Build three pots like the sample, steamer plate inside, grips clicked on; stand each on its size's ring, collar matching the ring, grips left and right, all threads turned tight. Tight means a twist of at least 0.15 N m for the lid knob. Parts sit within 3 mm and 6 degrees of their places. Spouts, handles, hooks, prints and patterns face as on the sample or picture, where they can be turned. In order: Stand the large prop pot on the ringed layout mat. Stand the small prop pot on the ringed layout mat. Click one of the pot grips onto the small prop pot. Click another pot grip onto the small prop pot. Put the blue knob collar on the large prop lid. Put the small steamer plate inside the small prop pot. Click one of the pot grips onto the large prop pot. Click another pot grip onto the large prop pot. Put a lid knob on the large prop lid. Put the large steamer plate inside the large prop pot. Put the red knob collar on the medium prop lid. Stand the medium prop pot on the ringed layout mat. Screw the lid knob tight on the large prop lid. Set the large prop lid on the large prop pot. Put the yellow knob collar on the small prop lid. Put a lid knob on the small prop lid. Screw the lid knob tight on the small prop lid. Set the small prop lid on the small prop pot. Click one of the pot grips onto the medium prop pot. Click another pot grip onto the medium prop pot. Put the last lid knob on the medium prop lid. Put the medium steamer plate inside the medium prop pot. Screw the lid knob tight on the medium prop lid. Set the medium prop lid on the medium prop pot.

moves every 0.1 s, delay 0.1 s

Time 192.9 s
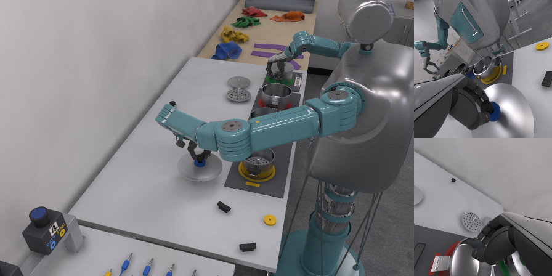C537 R576691626500600500429500571022t515528625i521566625m504565625e661664630 L492703498500600500413500450019t507470623i522436624m504436625e515642440

L532484536500490500500e500496498
L536486540500489500500t510470488i498518493e499497502
L538487542501488500500e498495505
L538488542501488500500e497494509
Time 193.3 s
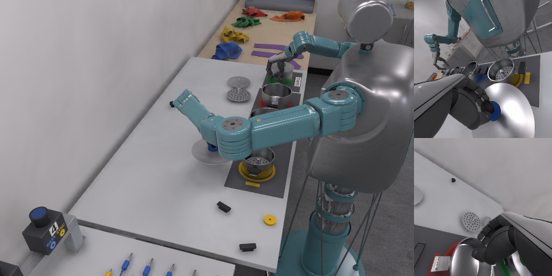C537 R576691626500600500429500571022t515528625i521566625m504565625e660664630 L505697513500600500422500438019t509470623i523436625m504436625e515640438

L538489542501488499500t510470488e496495514
L538489542501488499500e495495519
L538490543501488500500e495494523
L538491543500488500500i498520492m500510496e495492528
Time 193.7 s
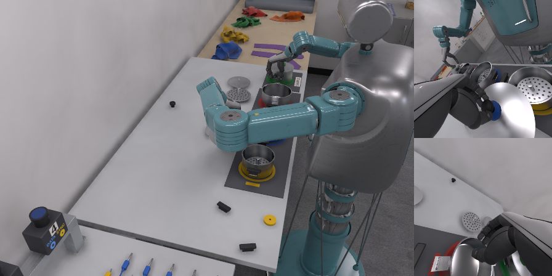C537 R576691626500600500429500571022t515528625i521566625m504565625e660664630 L521692531500600500434500425019t513471623i522435625m504437624e514637444

R500500500 L538491542500488499500e496491532
L539492542501488499500e497490535
L539493542501488500500e499488539
L538494542500488500500e502487543
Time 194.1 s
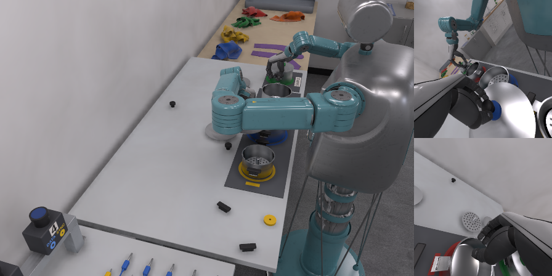C537 R576691626500600500429500571022t515528625i521566625m504565625e660664630 L538689549500600500448500415019t513471623i523435625m503438624e512634458

L538493543500488500500t507469487m501508496e506487548
L538495543501488500500e509489548
L535499539501489499500e512494546
L530501533501490499500e513495539
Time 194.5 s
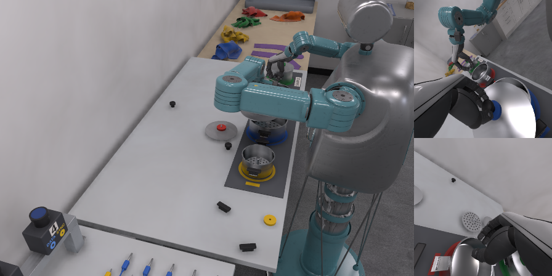C537 R576691626500600500429500571022t515528625i521566625m504565625e660664630 L554687567499600500463500407019t515471623i523435625m504438624e514628477

L521503523500493500500e510499527
L512505513501496500500
L505504506
L501501502500499500500
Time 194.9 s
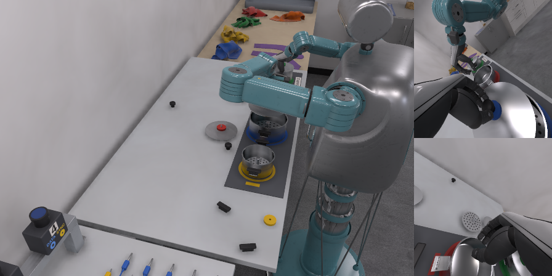C537 R576691626500600500429500571022t515528625i521566625m504565625e660664630 L562689576500600501471501404019t515471623i523435625m504438624e518628490

hold
hold
L501505498
L502512496500500499500
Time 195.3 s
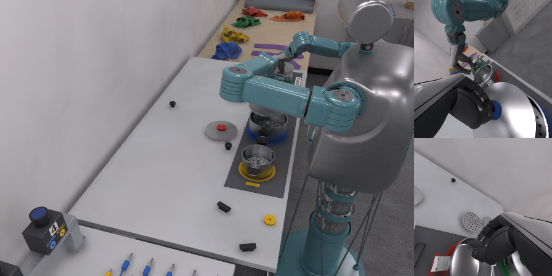C537 R576691626500600500429500571022t515528625i521566625m504565625e660664630 L562689576500600501471500404019t515471623i523435625m504438624e519628491

L503521494
L503526493
L502522495
L501516498t507469487i497521492m501507498
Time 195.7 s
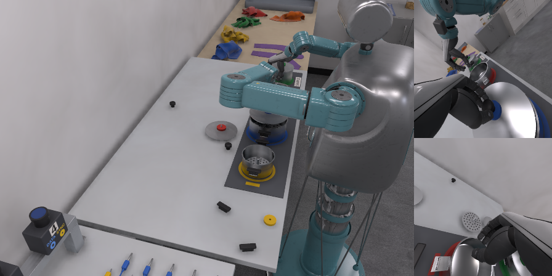C537 R576691626500600500429500571022t515528625i521566625m504565625e660664630 L563698573501600500471500404019t515471623i523435625m504438624e518633490

L500511500
L501508500
L500504501
L500502500t502469487
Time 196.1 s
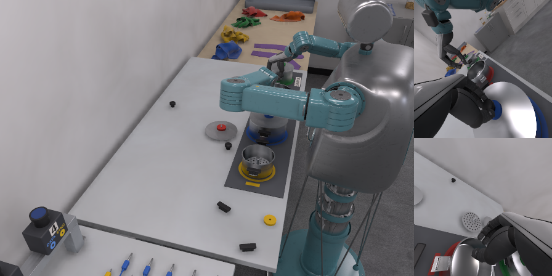C537 R576691626500600500429500571022t515528625i521566625m504565625e660664630 L563702573500600501471501404019t519471624i520434625m504439624e518637490

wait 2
Lt500484495i500512497m500503499
Lt501500500i500501500m500501500
Lt500501500i500499500m500499500
Lt500501500i500499500m500498500
Lt500501500i500498500m500497500
Lt500502500i500498500m500496500
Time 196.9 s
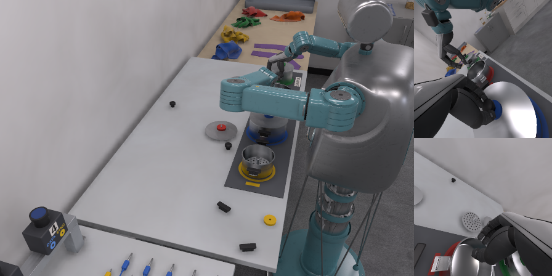C537 R576691626500600500429500571022t515528625i521566625m504565625e660664630 L563702573500600501471501404024t519473624i520432625m504438624e518637490

Lt498507500i500492500m500489500
Lt497507500m500489501
Lt497504500i501496500m500493501
Li501501500
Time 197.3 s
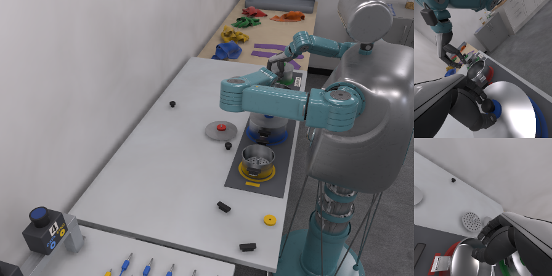C537 R576691626500600500429500571022t515528625i521566625m504565625e660664630 L563703573500600500471501404039t517479624i520424625m504427625e518637490

Li501503500
hold
Li500501500
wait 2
L500495500
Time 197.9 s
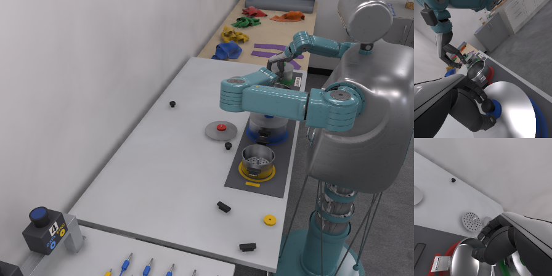C537 R576691626500600500429500571022t515528625i521566625m504565625e660664630 L563702573500600500471501404039t516480624i521427625m504426625e518637490

L500489500e499490499
L500485500e500487501
L500486500
L500492500
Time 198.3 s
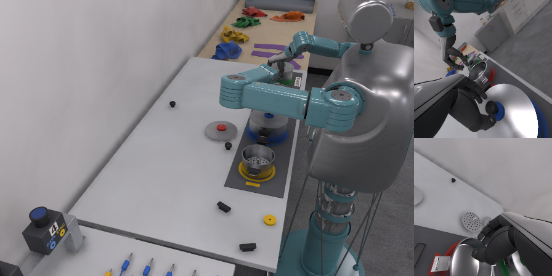C537 R576691626500600500429500571022t515528625i521566625m504565625e660664630 L563698573500600500471501404039t516480624i521427625m504426625e518634490

L500497500
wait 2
Lt500501501i500498501m500501500
Lt499507502i499490502m500509496
Lt500519502i497479501m501522479
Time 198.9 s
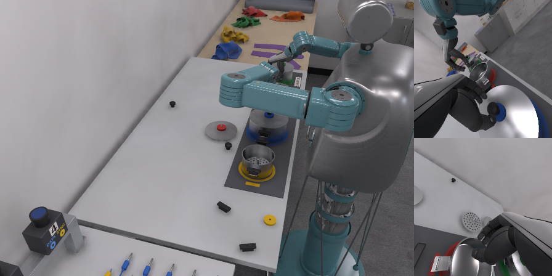C537 R576691626500600500429500571022t515528625i521566625m504565625e660664630 L563697573500600500471501404039t516480624i521426626m504426625e518633490

Lt500526499i495474498m502528461
Lt500524497i495479496m502518457
Li497489497m501506473
hold
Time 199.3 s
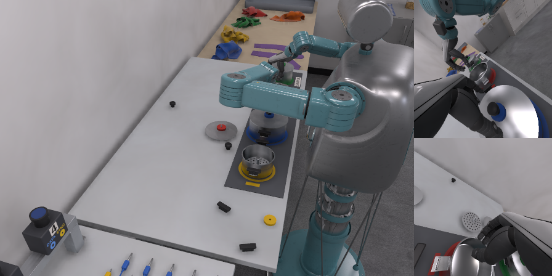C537 R576691626500600500429500571022t515528625i521566625m504565625e660664630 L563697573500600500471501404064t515506625i516398625m506456586e518633490

Lm500500497
hold
R500500501t500495500i500505500m500505500 L498498499500499500500t500495501i500505501
R501499504t500491500i500509500m500509500 L495494496500498500500t500489502i500511502
